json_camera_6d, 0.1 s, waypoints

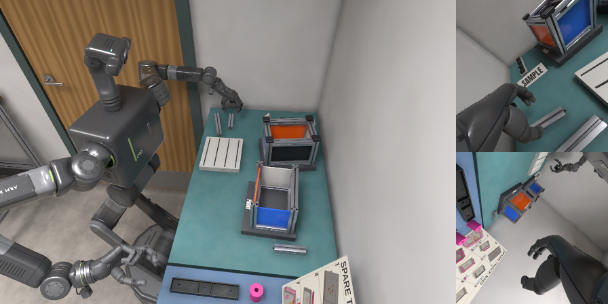R -212 316 788, 93 23 -27, 36 -66 67, 43, tips 15 17 124, 24 75 125, 6 76 125, -10 40 66, -22 39 59. L 18 -223 1585, 3 71 70, -100 -3 8, 52, tips 15 -13 125, 24 -81 126, 7 -81 126, -10 -40 66, -21 -39 59. Base. Camera 1904, -3 -71 -70
{"right": {"position": [-0.212, 0.316, 0.788], "rotation": [0.023, 0.719, 0.695, 0.356, -0.655, 0.666], "gripper": 0.043, "thumb": [0.015, 0.017, 0.124], "index": [0.024, 0.075, 0.125], "middle": [0.006, 0.076, 0.125], "ring": [-0.010, 0.040, 0.066], "little": [-0.022, 0.039, 0.059]}, "left": {"position": [0.018, -0.223, 1.585], "rotation": [-0.077, 0.702, -0.708, -0.997, -0.033, 0.076], "gripper": 0.052, "thumb": [0.015, -0.013, 0.125], "index": [0.024, -0.081, 0.126], "middle": [0.007, -0.081, 0.126], "ring": [-0.010, -0.040, 0.066], "little": [-0.021, -0.039, 0.059]}, "base": [0.000, 0.000, 0.000]}

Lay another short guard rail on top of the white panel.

{"right": {"position": [-0.212, 0.316, 0.788], "rotation": [0.021, 0.718, 0.696, 0.357, -0.656, 0.665], "gripper": 0.043, "thumb": [0.015, 0.017, 0.124], "index": [0.024, 0.075, 0.125], "middle": [0.006, 0.076, 0.125], "ring": [-0.010, 0.040, 0.066], "little": [-0.021, 0.039, 0.059]}, "left": {"position": [0.015, -0.208, 1.609], "rotation": [-0.076, 0.705, -0.705, -0.997, -0.032, 0.076], "gripper": 0.052, "thumb": [0.015, -0.013, 0.125], "index": [0.024, -0.081, 0.126], "middle": [0.007, -0.081, 0.126], "ring": [-0.010, -0.040, 0.066], "little": [-0.021, -0.039, 0.059]}, "base": [0.000, 0.001, 0.000]}
